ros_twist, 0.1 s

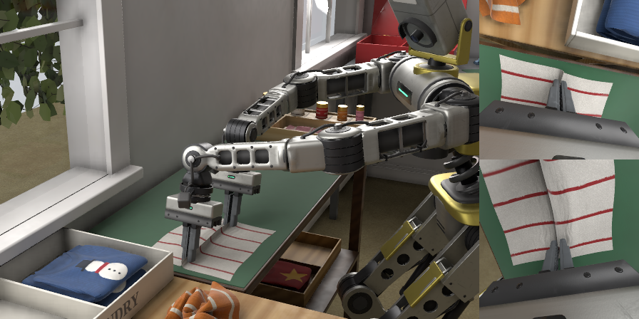R 530 118 15, 12 21 -97, 88 -47 1, 5. L 623 286 15, 12 21 -97, 88 -48 0, 2. Base. Camera 582 1523 678, -5 -94 -34, -100 5 1

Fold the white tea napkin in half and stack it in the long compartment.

right_twist: {linear: {x: 0.000, y: 0.000, z: 0.000}, angular: {x: 0.03, y: 0.03, z: 0.00}}
right_gripper: {position: 0.002}
left_twist: {linear: {x: -0.004, y: 0.000, z: 0.000}, angular: {x: 0.00, y: 0.00, z: 0.00}}
left_gripper: {position: 0.000}
cmd_vel: {linear: {x: 0.000, y: 0.000}, angular: {z: 0.00}}
